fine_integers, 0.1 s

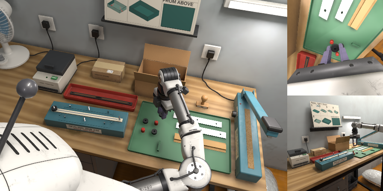R 732 -166 100, 0 0 -100, -75 -66 0, 25. Base. Camera 58 -219 945, 66 14 -74, 26 -97 5
73167,-16635,10002,-28584,13032,48,2476,0,0,0

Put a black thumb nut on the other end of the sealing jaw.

71634,-11938,12092,-30869,5694,156,1595,-15,-9,1
